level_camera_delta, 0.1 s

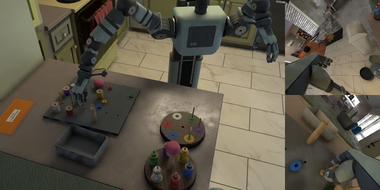R -275 856 934, 2 100 -7, -49 -5 -87, 8, tips 12 24 105, 13 54 106, 6 37 62, -8 34 56. L 511 630 989, 0 100 0, -38 0 92, 81, tips 13 10 103, 18 -89 104, 3 -89 105, -11 -90 102. Base. Camera 910, 0 66 75, 100 0 0

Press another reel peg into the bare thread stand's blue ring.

R500517500500500500498t500502500i500499500m500500500r500500500 L500500500 B500500500
